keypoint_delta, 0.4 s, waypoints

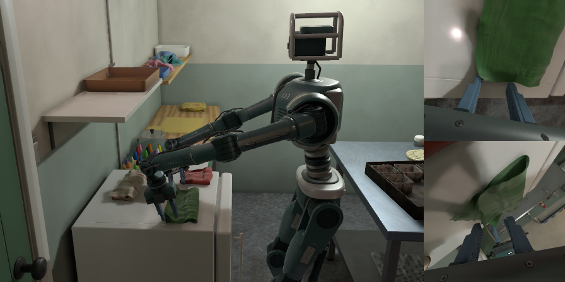R -144 720 1588, 17 48 -86, 90 -42 -6, 40. L -156 739 1349, 28 96 3, 96 -28 -8, 39. Base. Camera 773, 0 32 95, 100 0 0

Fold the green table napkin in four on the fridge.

R481489511487504505492517505 L487491492479511506476500506 B500500500
